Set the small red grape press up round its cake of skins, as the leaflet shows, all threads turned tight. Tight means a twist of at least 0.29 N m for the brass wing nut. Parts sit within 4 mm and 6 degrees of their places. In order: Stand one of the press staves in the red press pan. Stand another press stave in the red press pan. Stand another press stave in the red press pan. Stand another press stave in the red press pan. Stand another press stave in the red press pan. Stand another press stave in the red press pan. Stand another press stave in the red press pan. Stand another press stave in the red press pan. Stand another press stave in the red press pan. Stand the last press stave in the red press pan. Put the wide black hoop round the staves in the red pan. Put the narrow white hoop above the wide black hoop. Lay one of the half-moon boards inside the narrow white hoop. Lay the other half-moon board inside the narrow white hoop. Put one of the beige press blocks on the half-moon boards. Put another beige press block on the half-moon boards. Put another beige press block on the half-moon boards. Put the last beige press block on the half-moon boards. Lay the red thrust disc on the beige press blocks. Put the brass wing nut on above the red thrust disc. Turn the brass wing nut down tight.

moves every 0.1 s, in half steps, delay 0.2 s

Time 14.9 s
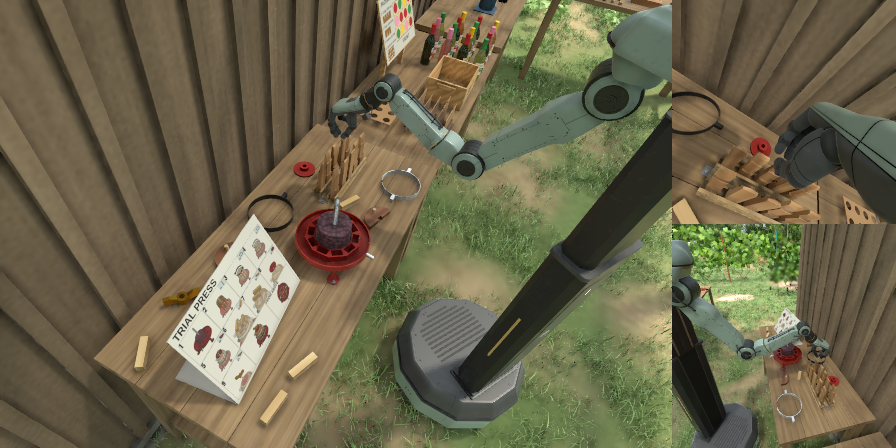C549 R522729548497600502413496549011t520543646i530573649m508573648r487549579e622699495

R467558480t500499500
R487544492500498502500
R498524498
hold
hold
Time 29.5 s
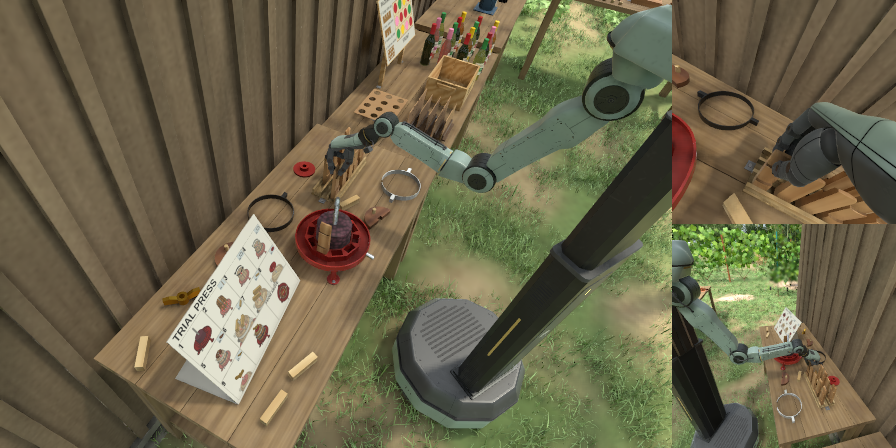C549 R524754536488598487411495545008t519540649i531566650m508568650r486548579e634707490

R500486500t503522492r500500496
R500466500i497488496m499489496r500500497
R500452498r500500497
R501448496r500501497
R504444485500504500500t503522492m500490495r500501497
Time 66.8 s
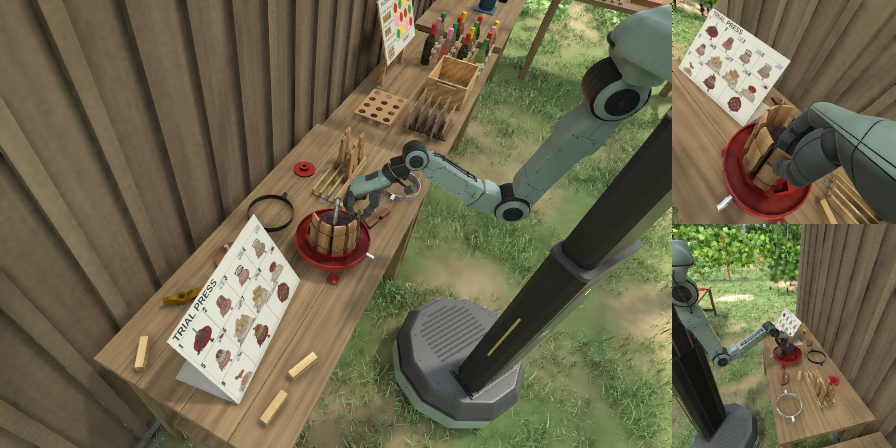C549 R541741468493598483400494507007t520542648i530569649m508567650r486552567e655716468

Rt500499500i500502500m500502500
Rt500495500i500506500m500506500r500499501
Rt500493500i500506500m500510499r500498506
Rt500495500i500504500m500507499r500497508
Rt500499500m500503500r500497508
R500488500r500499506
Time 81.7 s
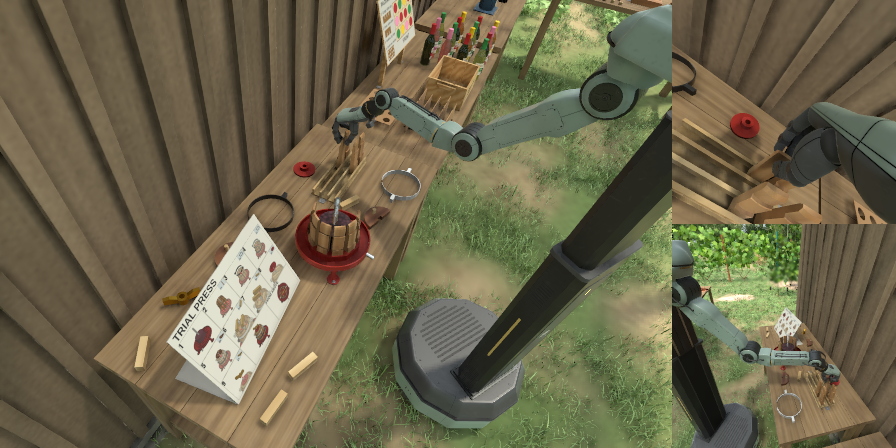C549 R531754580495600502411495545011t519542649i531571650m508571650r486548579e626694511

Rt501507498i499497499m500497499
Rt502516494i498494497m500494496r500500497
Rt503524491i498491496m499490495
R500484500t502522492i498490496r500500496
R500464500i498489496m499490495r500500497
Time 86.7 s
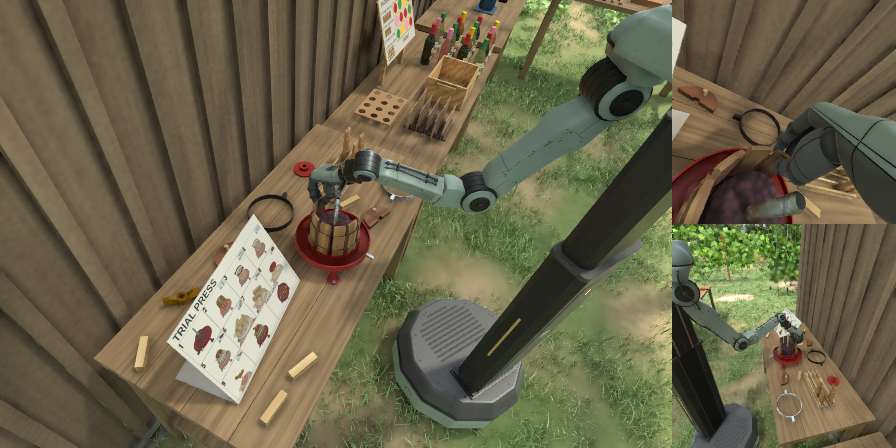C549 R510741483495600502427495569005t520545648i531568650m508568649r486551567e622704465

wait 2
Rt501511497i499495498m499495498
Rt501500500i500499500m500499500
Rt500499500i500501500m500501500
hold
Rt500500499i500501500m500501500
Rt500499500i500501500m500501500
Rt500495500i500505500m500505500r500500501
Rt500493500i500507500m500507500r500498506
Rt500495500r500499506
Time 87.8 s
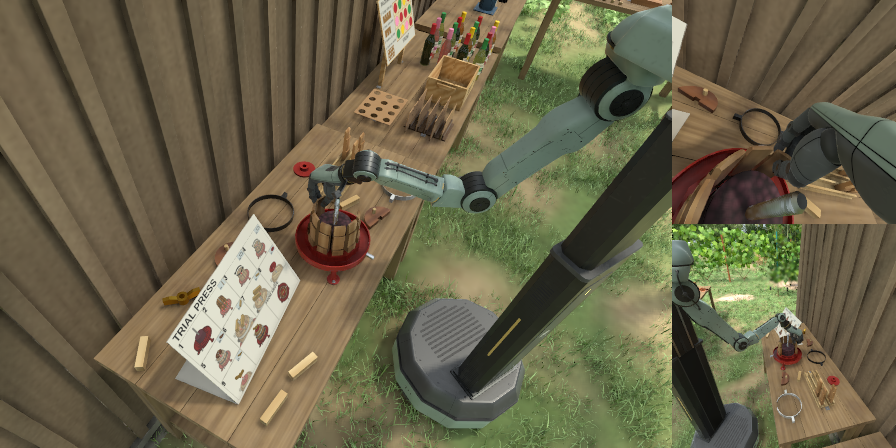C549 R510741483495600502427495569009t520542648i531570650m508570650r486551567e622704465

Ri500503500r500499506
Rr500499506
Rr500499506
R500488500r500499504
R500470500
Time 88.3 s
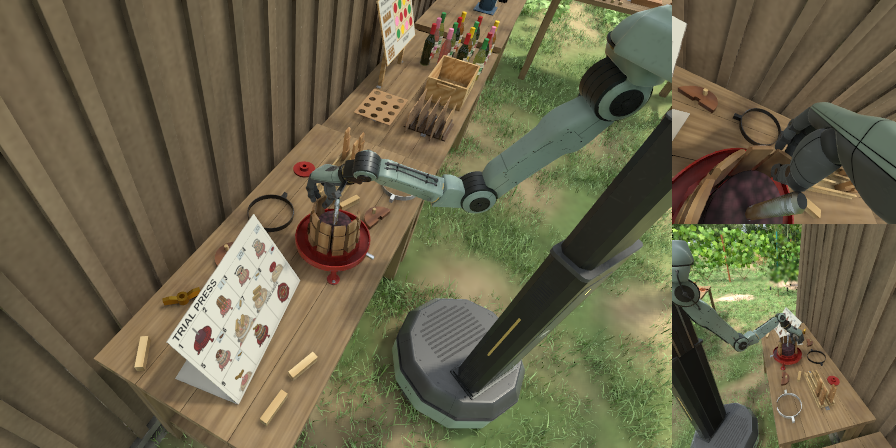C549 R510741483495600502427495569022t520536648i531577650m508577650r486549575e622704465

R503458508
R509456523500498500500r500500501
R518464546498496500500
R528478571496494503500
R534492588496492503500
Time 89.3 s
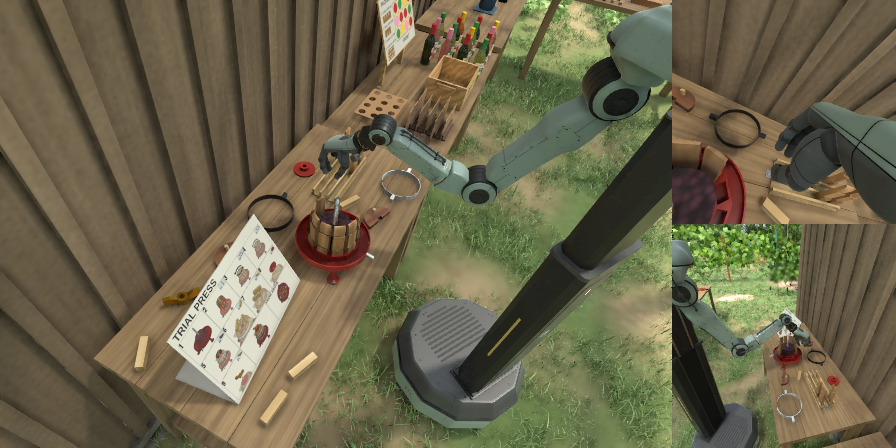C549 R520730509492600498422495562022t520536648i531577650m508577650r486549580e629707476

R538510600497492505500
R538508600498490502500
R540510598498490502500
R538510598496492503500
R538514598496492503500
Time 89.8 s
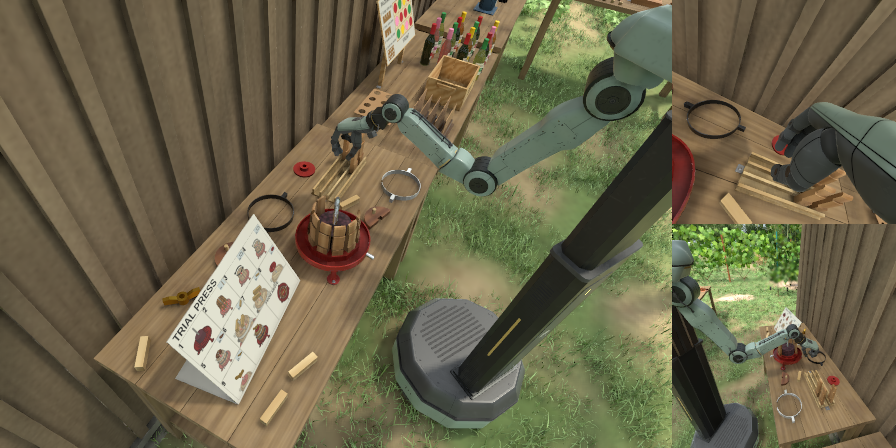C549 R530733537490599494417495555022t520536648i531577650m508577650r486549580e634707488

R538514598496492503500
R537518594496492503500
R534524586496492503500
R527532567
R516538540500498500500
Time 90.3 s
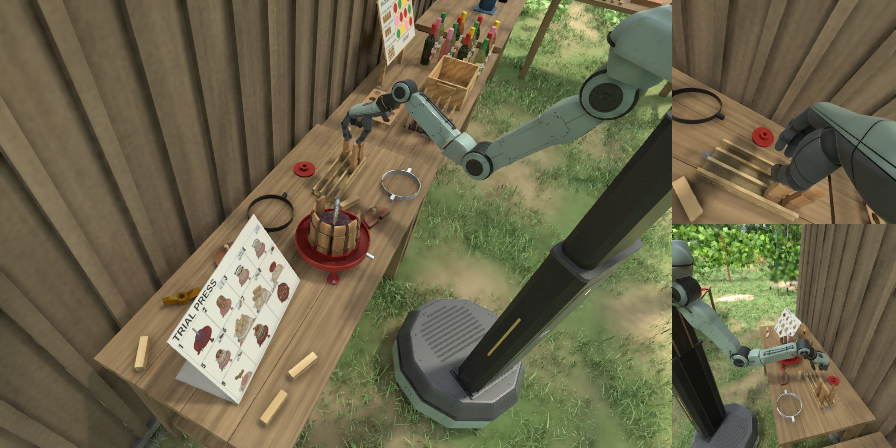C549 R540737564488599489412495548022t520536648i531577650m508577650r486549580e635703502

R507542519500498500500
R503544506
R500542500
R500538498
R500528500
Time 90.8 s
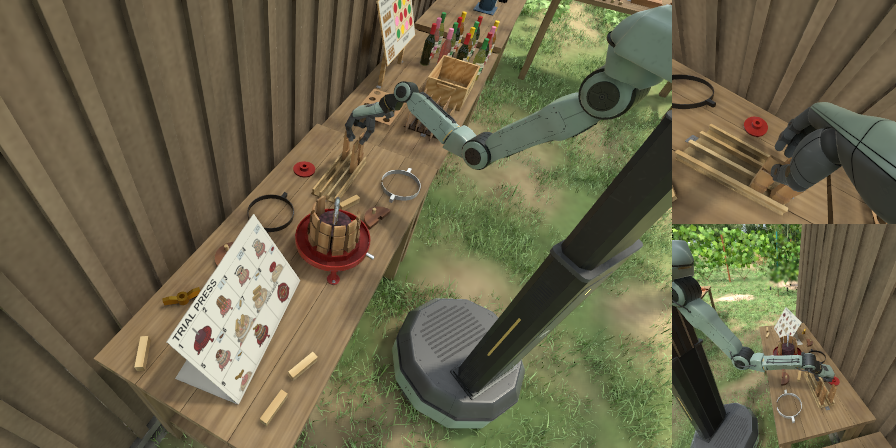C549 R544748575488598486411495545022t520536648i531577650m508577650r486549580e636700509

hold
hold
hold
hold
hold
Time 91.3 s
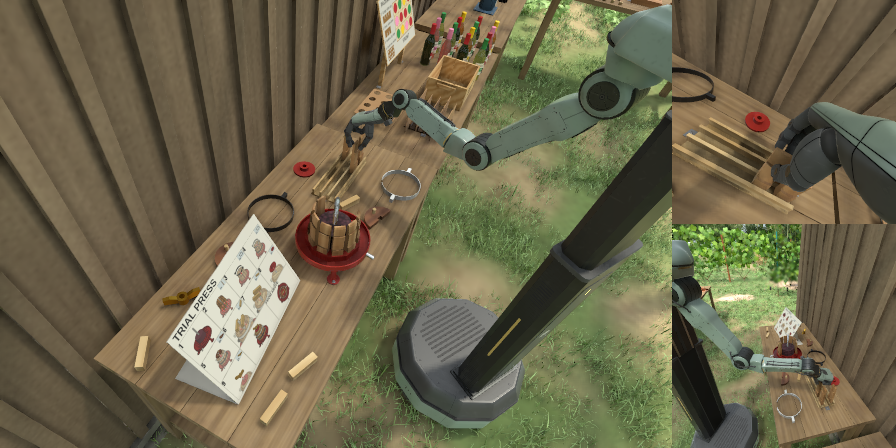C549 R544754575488598487411495545022t520536648i531577650m508577650r486549580e636701508

Rt500502500i500497500m500497500
Rt500504500i500495500m500495500
Ri500495500
Rt500503500i500495500m500495500
Rt500503500i500495500m500495500
Rt500503500i500495500m500495500
Rt500503500i500495500m500495500
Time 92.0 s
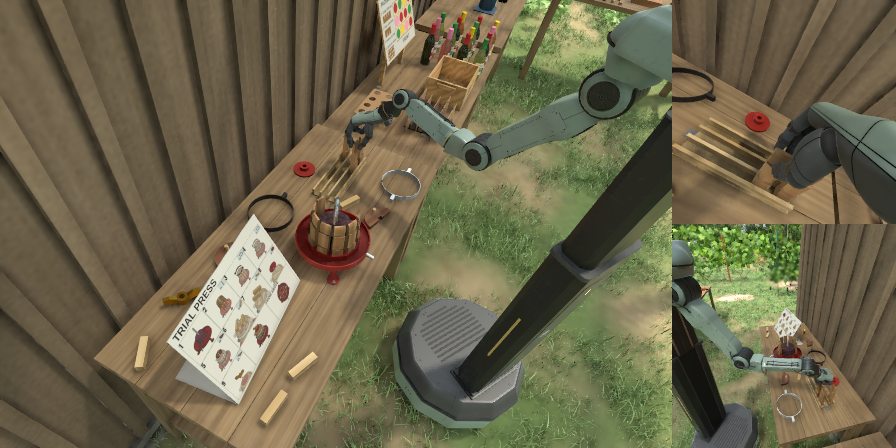C549 R544754575488598487411495545013t520540648i531571650m508572650r486549580e636701508

Rt499500500i500499500m500499500
Rt500509497i499496498m500497498r500500498
Rt502518494i498493497m499493496r500500496
Rt503523492i498490496m499490495
Ri498490496r500500496
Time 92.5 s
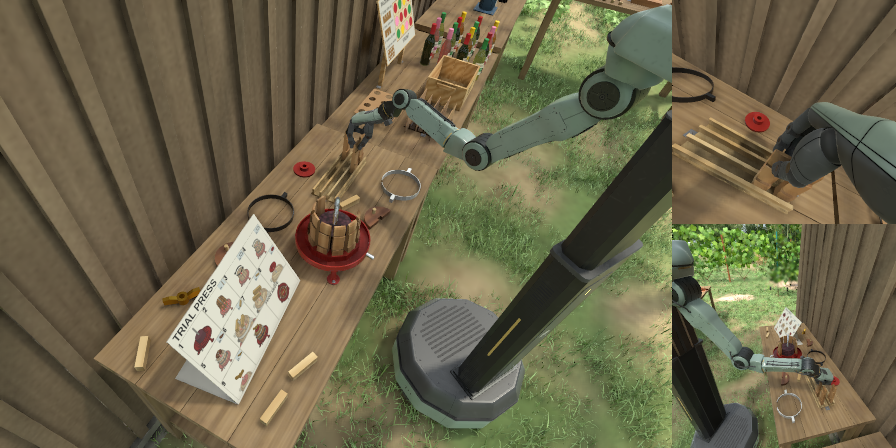C549 R544753575488598487411495545008t520541649i531567650m508568650r486549580e636701508

R502488500i498489496m499489495r500500497
R502468500r500500497
R499454496r500501497
R499450490500498500500
R498454472500492500500r500501497
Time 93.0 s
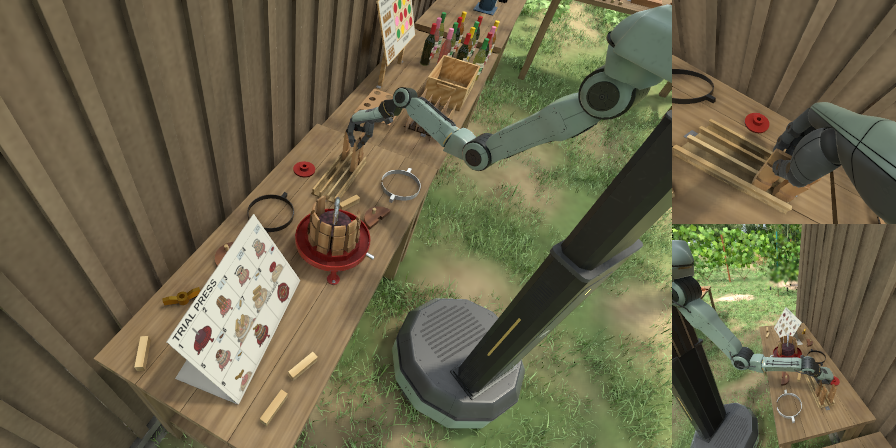C549 R544750575488598487411495545006t520543648i531567650m508567650r486549574e636701508

R495460446500484500500
R491466420500476500500r500501497
R493474404498472500500
R492480396498470498500
R492484394498470498500r500501499
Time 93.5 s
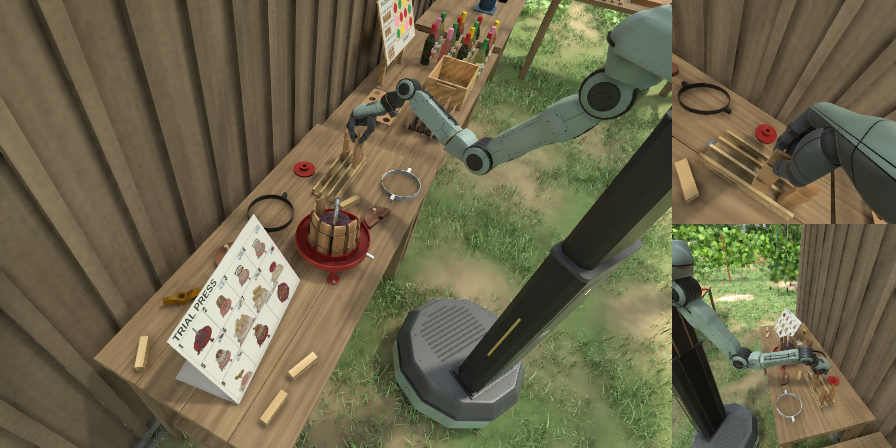C549 R543738563489598486406494535006t520543648i531567650m508567650r486550570e637703504

R492484394498470500500
R491486392498468500500
R491488392498468500500
R491488392498468500500
R489488392498468498500
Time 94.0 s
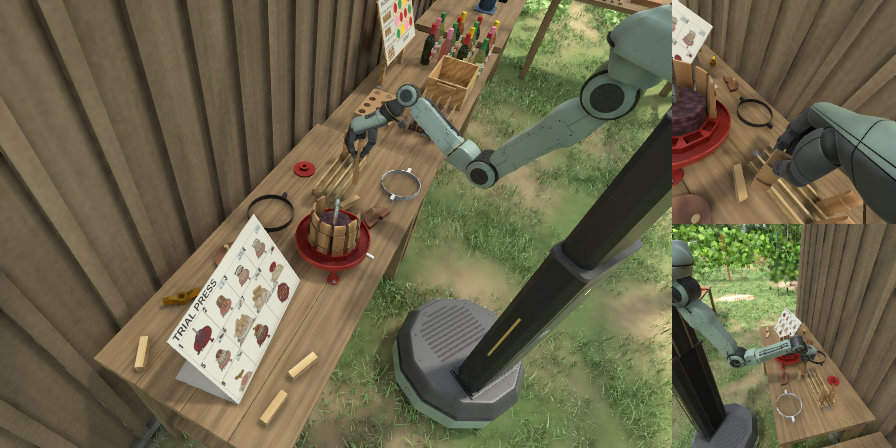C549 R542733534494599484400495507005t520543648i531567650m508567650r486552568e639707494

R489488392498468498500
R492490394498470500500
R491490392498470500500
R492494394498470500500
R493498404498472500500
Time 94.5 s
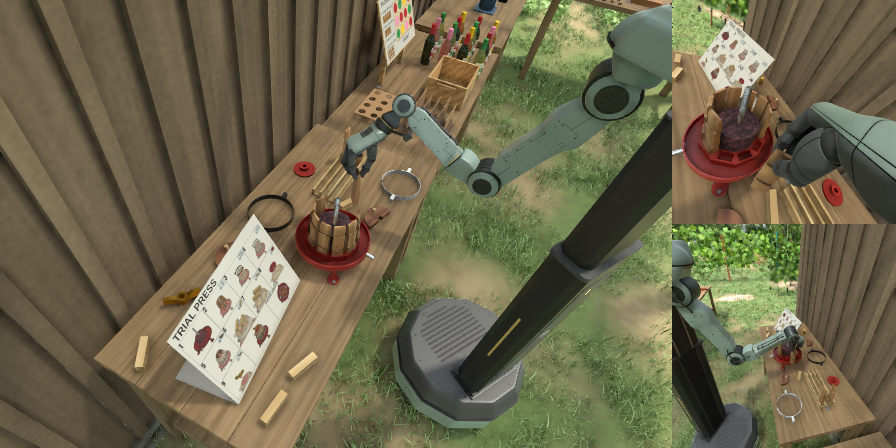C549 R540730501500599483403495475005t520543648i531567650m508567650r486552568e637709484

R494506424498478498500
R495516448498484498500
R498516470498492500500
hold
hold
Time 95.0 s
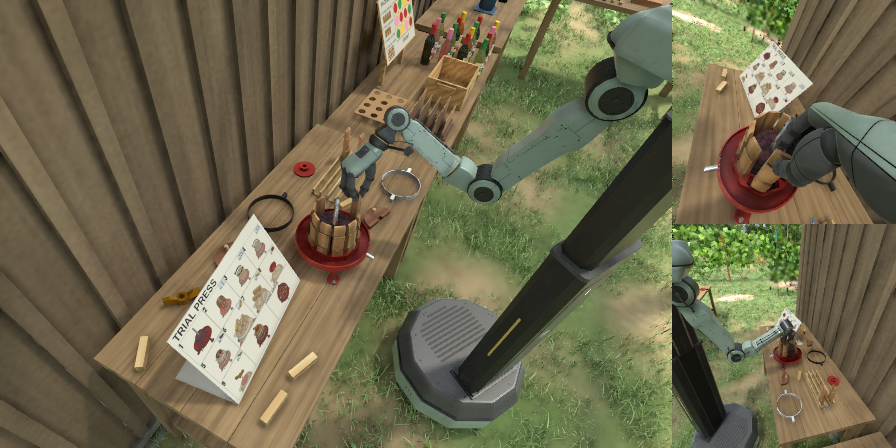C549 R539731481504598483411496456005t520543648i531567650m508567650r486552568e636709480

hold
hold
hold
R498502500
R498504498
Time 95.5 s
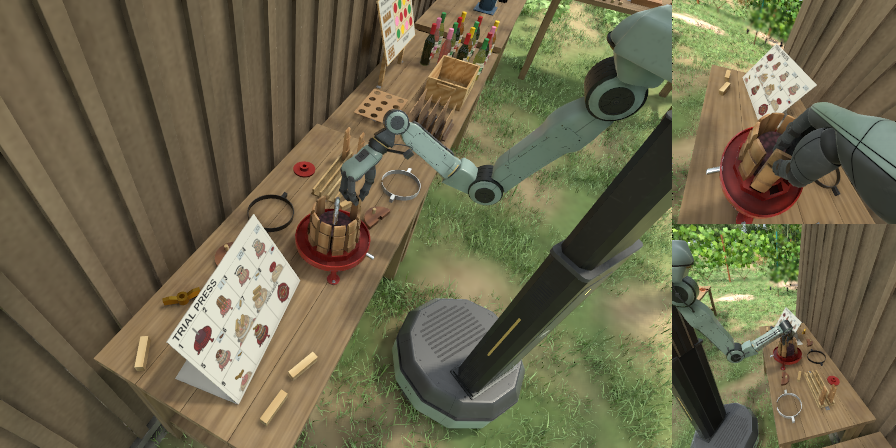C549 R539732479504598482411495455005t520543648i531567650m508567650r486552568e636710479

R498506498500502500500
R500510500
R500510500
R500510500
R500510500
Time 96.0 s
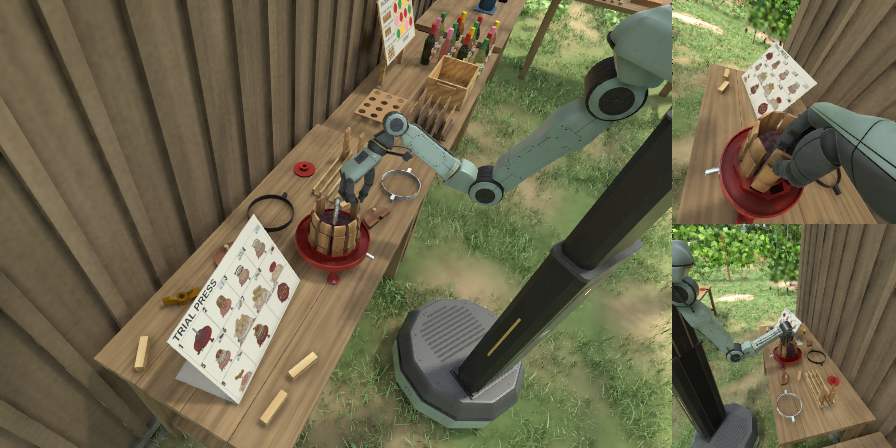C549 R538734479504598482410495456005t520543648i531567650m508567650r486552568e637710479

R500510500
R500510500
R500510500
R500512502
R502512502
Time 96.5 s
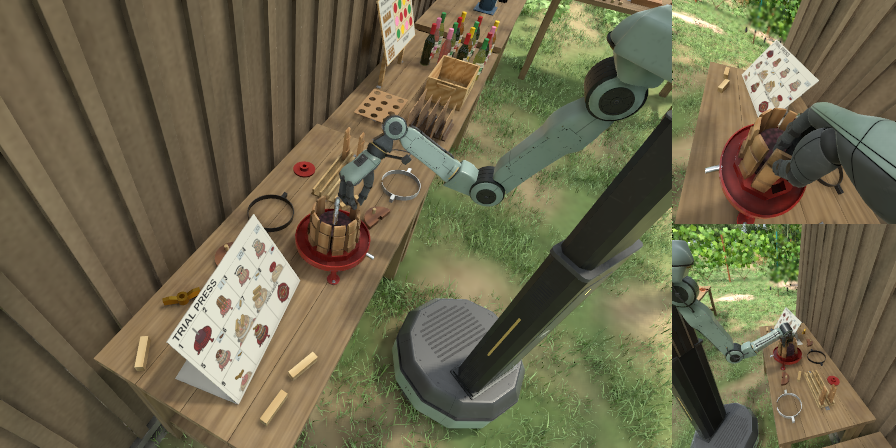C549 R538737479504598482410495456005t520543648i531567650m508567650r486552568e637710479

R502510500
R500510500
R500510500
R500506500
hold
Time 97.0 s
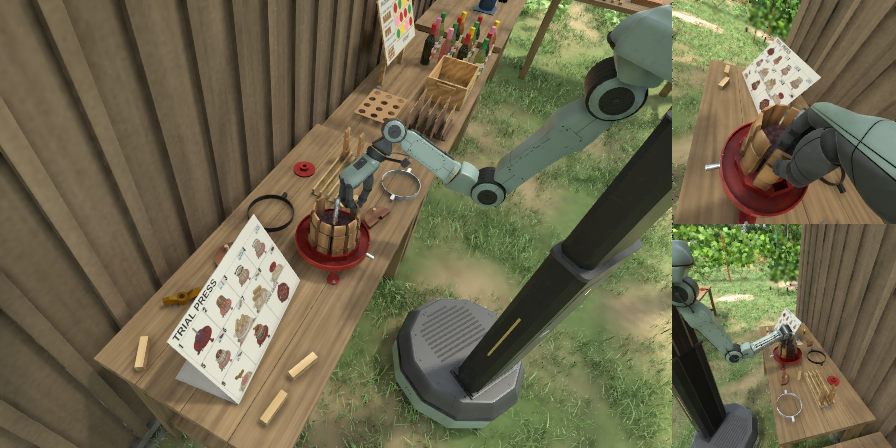C549 R538740479504598482410495456005t520543648i531567650m508567650r486552568e638711478

R500502500
hold
Rt502519493i498490496m500491496
Rt501509497i499496498m500496498
Rt500499500i500501500m499500500
Rm499501500
Rt500499500
Ri500501500m500501500
Rt500499500i500502500m500502500
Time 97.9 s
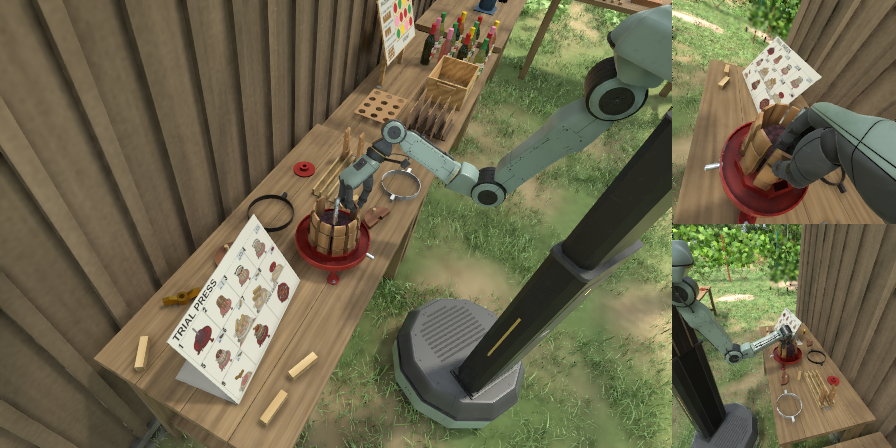C549 R538741479504598482410495456009t520541648i531568650m507569650r486552568e638711478

Rt500495500i500507500m500507500r500499502
Rt500493500i500508500m501507500r500498506
Rt500495500i500506500r500499506
Rt500499500r500499507
R500486500r500499506
R500466500
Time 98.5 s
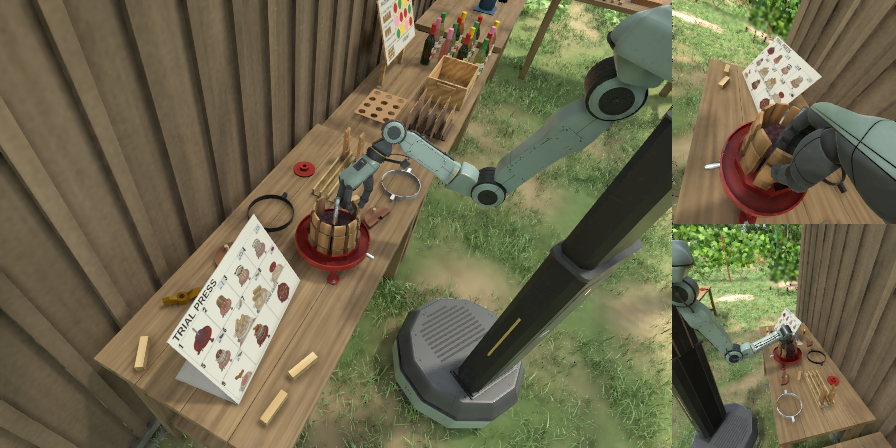C549 R538741479504598482410495456023t520534648i531576650m508576650r486550573e638711478

R499456510500502500500r500499503
R499458524502506500500
R499468549502512502500
R500480573502516502500
R500490589504520501500
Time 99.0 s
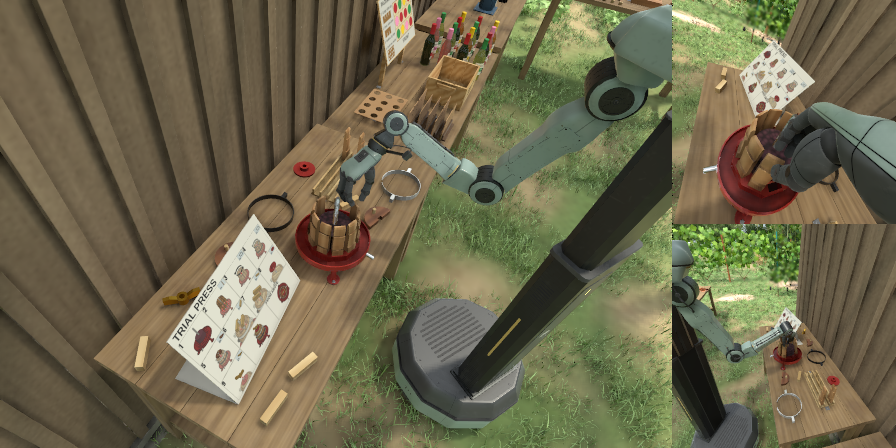C549 R538732483502599483409495459023t520535648i531577650m508577650r486548579e636709481

R499498599504522501500
R500502601504524501500
R500504601504524501500
R502506601506524499500
R502508601506524499500
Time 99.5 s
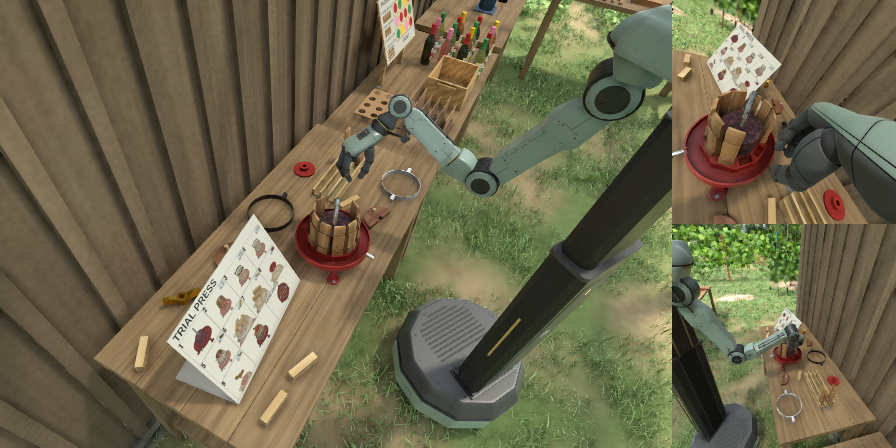C549 R537730507498599485403495476023t520535648i531577650m508577650r486548580e635708487

R499508599506524501500
R499506599506524501500
R499506599506524501500
R500508601506524501500
R500508601506524499500
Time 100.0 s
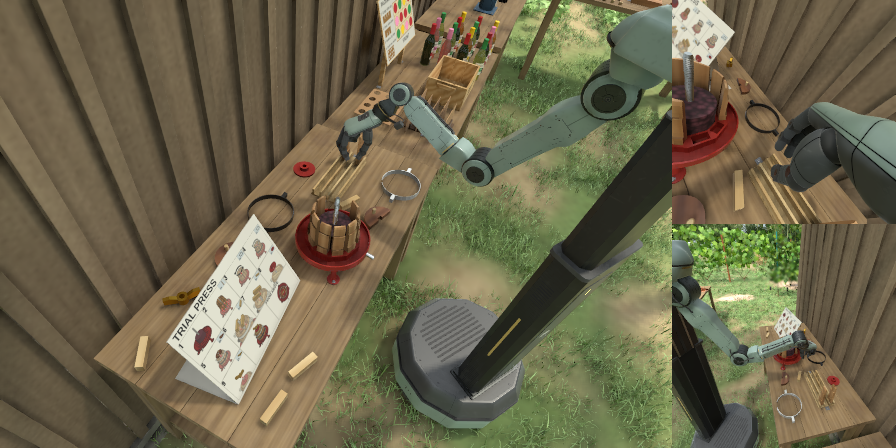C549 R537732535495599490400495499023t520535648i531577650m508577650r486548580e634705496

R500508601508524499500
R499508599508524499500
R499508599506524499500
R499510599506524499500
R499514599506524499500
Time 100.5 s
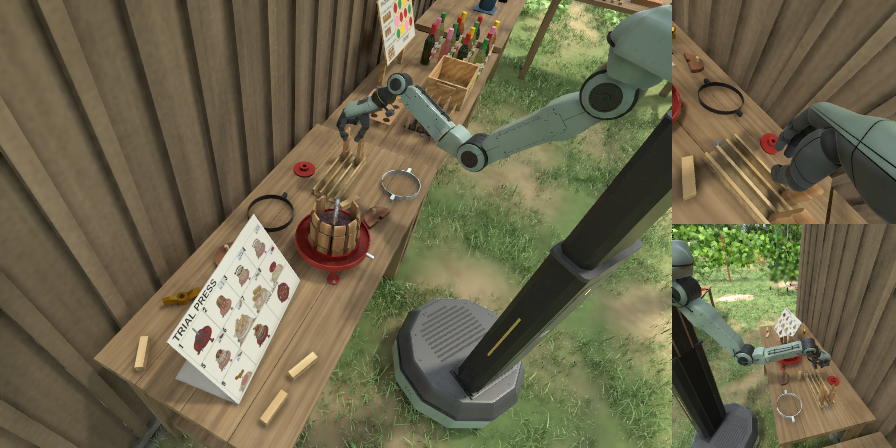C549 R536734564494600496402495521023t520535648i531577650m508577650r486548580e631699506

R498520591506522499500
R497524581506518499500
R498532557506514501500
R498538533504510501500
R500542512
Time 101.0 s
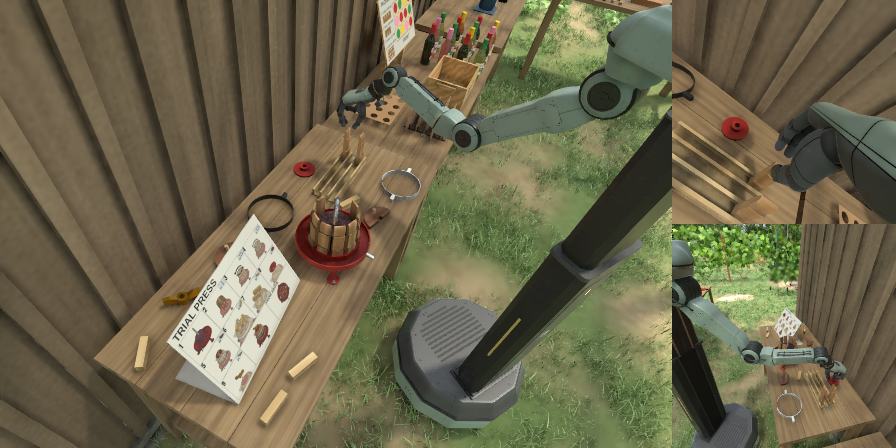C549 R536739590496600500409496541023t520535648i531577650m508577650r486548580e626689518

R498542502
R498540498
R498536498502500500500
R500524500
hold
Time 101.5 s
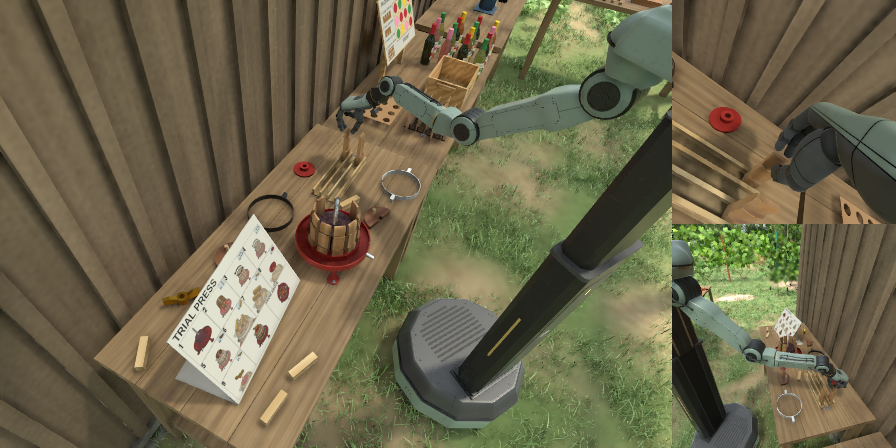C549 R536752595495600502411495545023t520535648i531577650m508577650r486548580e624686521

hold
hold
hold
Ri500499500m500499500
Rt500503500i500496500m500495500
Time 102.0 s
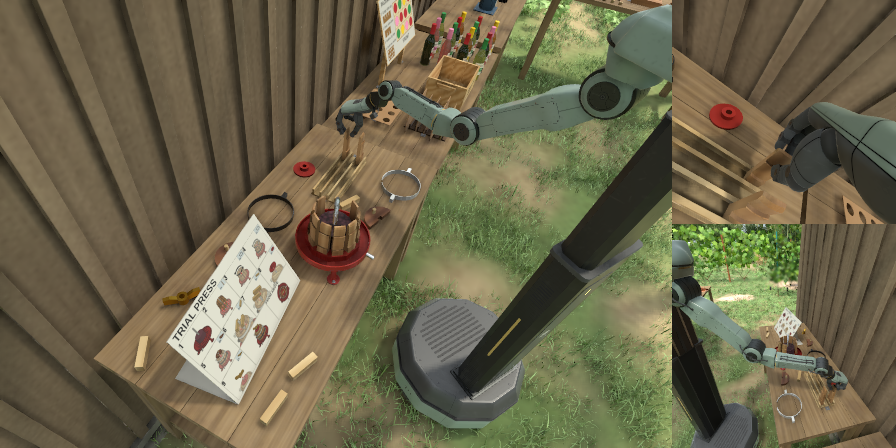C549 R536754595495600503411495545022t520535648i531577650m508576650r486548580e624686520

Rt500504500i500495500
Ri500495500m500495500
Rt500504500i500495500m500494500
Ri500495500
Rt500503500i499495500m500494500
Rt500499500i499494500m500499500
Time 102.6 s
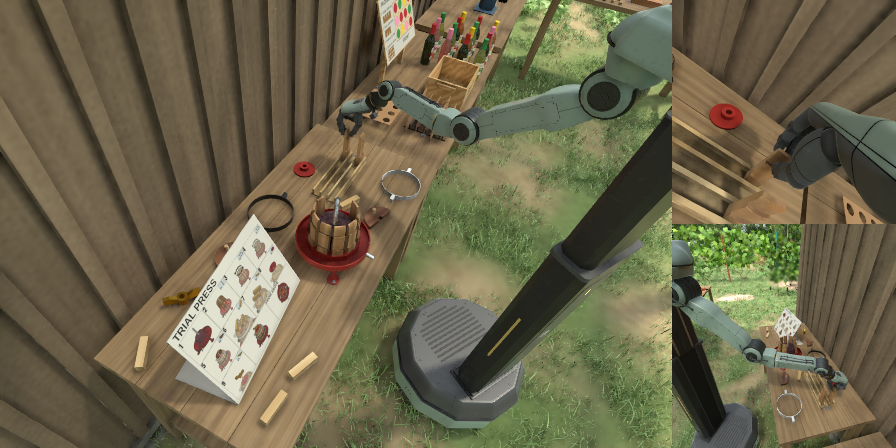C549 R536754595495600503411495545010t520540648i531569650m508568650r486548580e624686520

Rt500506498i499497499m500497498
Rt501515495i499495497m499494496r500500497
Rt502523492i498492496m499490495r500500496
R500486500t502522492i498491496m499490495
R500464500t502521493i498490496r500500496
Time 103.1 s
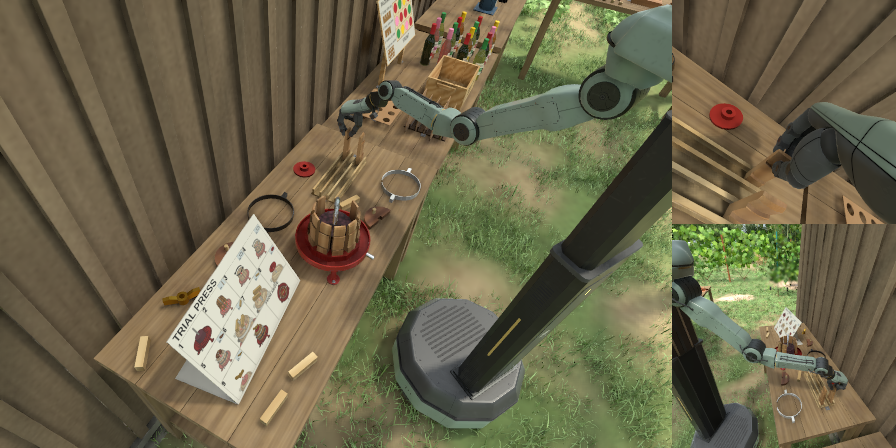C549 R536754595495600502411495545006t520541648i531567650m508566650r486548578e624686520

R499452496500498500500
R500450488500494500500r500500497
R498456468500486500500r500501497
R496464444500476500500
R496472426500470500500r500501497
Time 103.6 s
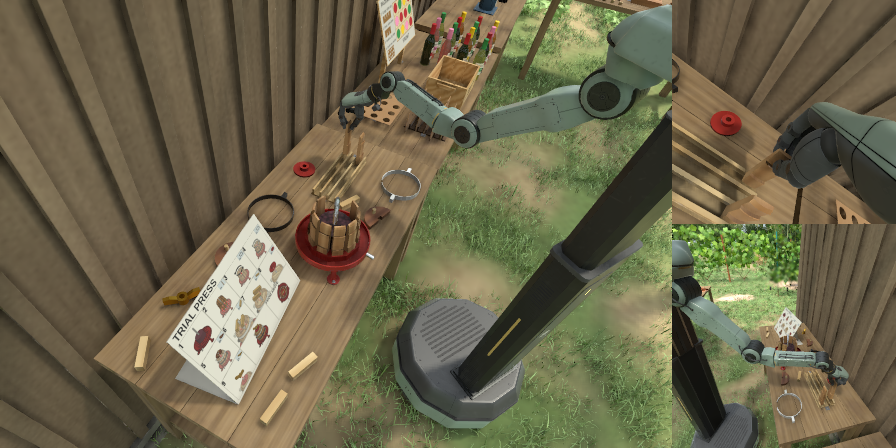C549 R536742591495600503408494540005t520542648i531567650m508567650r486549572e626689518

R495478418498466500500
R494484414498464498500r500501497
R494488414498464498500
R494490414498464500500
R494490414498462500500r500502499
